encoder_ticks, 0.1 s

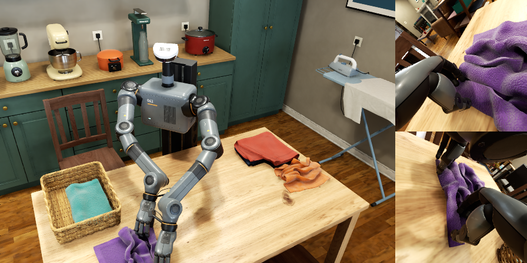R joints 76 -5 -83 44 41 -60 77, 659 190 775, 2 -1 -100, 100 6 1, 39, tips 17 18 123, 26 74 125, 6 75 125, -15 75 121. L joints 67 46 -83 56 58 -40 55, 783 316 774, 3 1 -100, -98 -21 -3, 39, tips 17 -19 124, 26 -74 124, 6 -74 125, -15 -74 121. Torso joints 567. Base. Camera 1533 719 1915, -80 -29 -53, -36 93 3
2918,1989,1106,2552,2515,1361,2920,39,17,18,123,26,74,125,6,75,125,-15,75,121,2809,2577,1106,2689,2705,1597,2678,39,17,-19,124,26,-74,124,6,-74,125,-15,-74,121,567,0,0,2048

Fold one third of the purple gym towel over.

2922,1981,1091,2536,2527,1372,2923,39,17,18,123,26,74,125,6,74,125,-15,75,121,2805,2565,1103,2670,2709,1605,2673,39,17,-20,124,26,-75,124,6,-73,124,-15,-74,121,567,0,0,2048
